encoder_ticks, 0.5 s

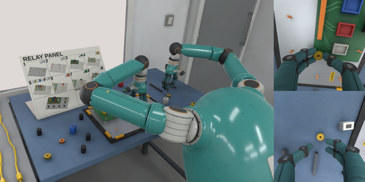R joints 120 66 -73 103 102 -94 -36, 512 -156 63, 1 0 -100, -18 98 0, 30, tips 0 -24 146, 12 23 147, -12 23 147. L joints 110 62 -59 116 98 -100 -96, 448 120 44, 0 0 -100, 100 7 0, 13, tips 0 15 144, 12 -15 145, -12 -14 146. Torso joints 352. Base. Camera -304 712 623, 70 -54 -46, -58 -81 8
3415,2802,1222,3220,3208,978,1641,30,0,-24,146,12,23,147,-12,23,147,3295,2749,1375,3367,3164,912,960,13,0,15,144,12,-15,145,-12,-14,146,352,0,0,2048

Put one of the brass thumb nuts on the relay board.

3409,2801,1219,3220,3205,983,1640,31,0,-25,146,12,23,147,-12,23,147,3270,2731,1403,3364,3151,890,324,0,0,5,140,12,-6,142,-12,-6,142,355,0,0,2048
